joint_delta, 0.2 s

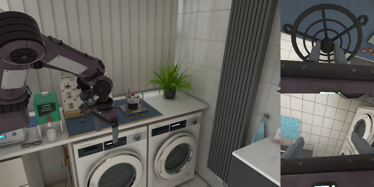R joints -5 132 3 129 -58 29 135, 366 -342 315, 0 0 -100, -9 100 0, 110. L joints 94 48 -107 90 -65 -6 50, 576 264 179, 24 -1 -97, 96 17 23, 28. Torso joints 902. Base. Camera 55 -948 739, 59 73 -34, 78 -63 0

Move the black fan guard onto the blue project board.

R501500500500500501500500 L454426482383499551468472 B500500500
